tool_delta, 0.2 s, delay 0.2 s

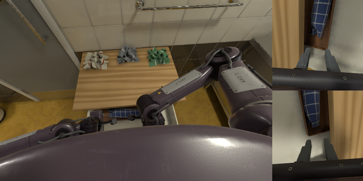R 59 625 187, -5 91 41, -5 -41 91, 29. L -188 631 160, -4 90 42, 9 43 -90, 34. Base. Camera 786, 0 88 47, 100 0 0

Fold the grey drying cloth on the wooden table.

R500518482504499506500 L504486482497500500500 B500500500
